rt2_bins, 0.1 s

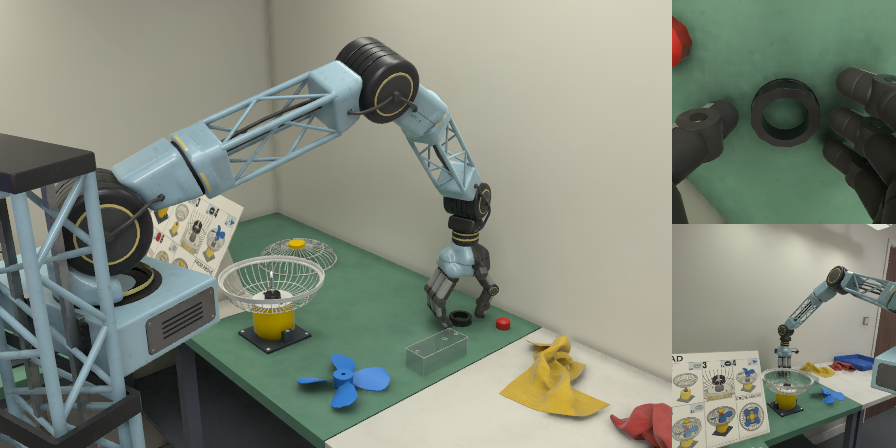R 827 -245 26, 0 0 -100, -73 68 0, 67, tips 0 -46 175, 30 45 178, 0 44 178, -30 44 178. Base. Camera -569 -858 807, 77 53 -35, 56 -83 -2

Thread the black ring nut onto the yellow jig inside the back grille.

0 128 129 128 128 128 128 162 128 131 128 128 125 128 128 125 128 128 126 128 128 128 128
